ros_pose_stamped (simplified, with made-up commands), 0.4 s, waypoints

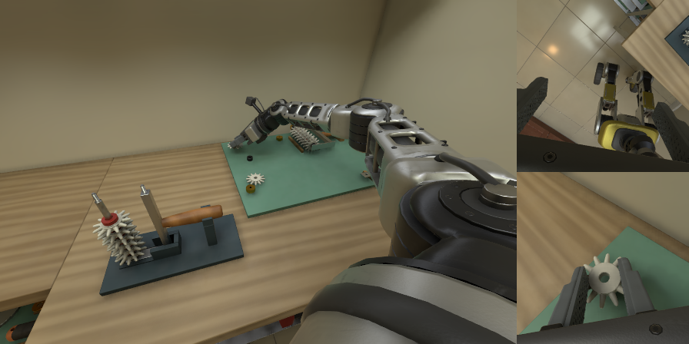R 621 -479 916, 72 33 -62, 42 -91 0, 32. L 366 233 1300, 0 0 -100, 0 -100 0, 110. Base. Head -46 37. Camera 101 -63 1271, 56 -57 -60, -72 -70 0
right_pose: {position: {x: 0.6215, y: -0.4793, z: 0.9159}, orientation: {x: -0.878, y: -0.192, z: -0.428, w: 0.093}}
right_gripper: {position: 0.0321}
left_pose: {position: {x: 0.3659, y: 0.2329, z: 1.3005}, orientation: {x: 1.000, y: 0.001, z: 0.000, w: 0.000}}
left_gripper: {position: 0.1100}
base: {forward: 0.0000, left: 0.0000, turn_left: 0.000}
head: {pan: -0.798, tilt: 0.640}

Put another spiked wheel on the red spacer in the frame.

right_pose: {position: {x: 0.5676, y: -0.3664, z: 0.9903}, orientation: {x: -0.893, y: -0.110, z: -0.433, w: 0.056}}
right_gripper: {position: 0.0252}
left_pose: {position: {x: 0.3653, y: 0.2333, z: 1.3006}, orientation: {x: 1.000, y: 0.001, z: 0.000, w: 0.000}}
base: {forward: -0.0001, left: 0.0000, turn_left: 0.000}
